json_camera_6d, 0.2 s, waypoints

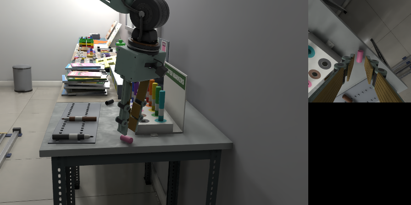R -78 68 958, -20 90 40, -66 18 -73, 32. Base. Camera 388, 4 -96 -27
{"arm": {"position": [-0.078, 0.068, 0.958], "rotation": [0.726, 0.407, -0.555, -0.658, 0.178, -0.732], "gripper": 0.032}, "base": [0.000, 0.000, 0.000]}

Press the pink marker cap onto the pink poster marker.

{"arm": {"position": [-0.080, 0.078, 0.960], "rotation": [0.726, 0.406, -0.555, -0.658, 0.176, -0.732], "gripper": 0.032}, "base": [0.000, 0.000, 0.000]}
